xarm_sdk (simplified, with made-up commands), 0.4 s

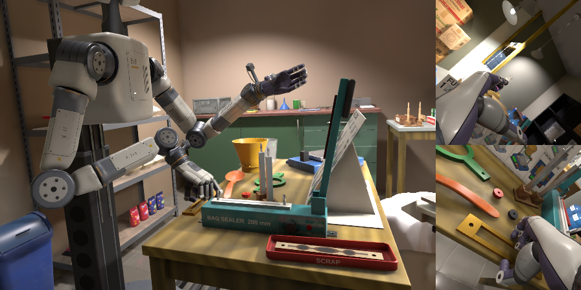R 351 -129 -1, 0 0 -100, 98 -19 0, 29, tips 17 17 107, 16 77 107, 7 44 74, -10 40 66, -21 39 60. L 607 51 380, 11 -99 12, -96 -14 -22, 96, tips 15 12 123, 21 -106 124, 4 -106 125, -13 -107 122, -28 -104 102. Base. Camera 572 -985 317, -19 97 -16, 98 18 -6
right.set_servo_cartesian([350.7, -128.9, -1.3, 180.0, 0.1, 78.9])
right.set_gripper_position(253)
right.move_thumb(16.6, 17.0, 106.6)
right.move_index(16.0, 77.3, 107.5)
right.move_middle(6.6, 44.0, 73.7)
right.move_ring(-9.7, 40.0, 65.9)
right.move_little(-21.4, 39.2, 59.8)
left.set_servo_cartesian([607.0, 50.8, 379.8, -61.1, -75.3, 158.5])
left.set_gripper_position(850)
left.move_thumb(15.0, 12.0, 123.1)
left.move_index(21.1, -105.6, 124.2)
left.move_middle(4.0, -106.2, 125.3)
left.move_ring(-12.6, -106.9, 121.5)
left.move_little(-28.1, -104.4, 102.2)
base.move(0.0, 0.0, 0.0)

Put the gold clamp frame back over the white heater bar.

right.set_servo_cartesian([350.7, -128.9, -5.3, 180.0, 0.1, 78.9])
right.set_gripper_position(208)
right.move_thumb(16.5, 22.0, 106.5)
right.move_index(17.0, 72.1, 108.2)
right.move_middle(6.6, 43.9, 73.5)
right.move_ring(-9.8, 40.0, 65.4)
right.move_little(-21.0, 39.0, 59.1)
base.move(0.0, -0.1, 0.0)
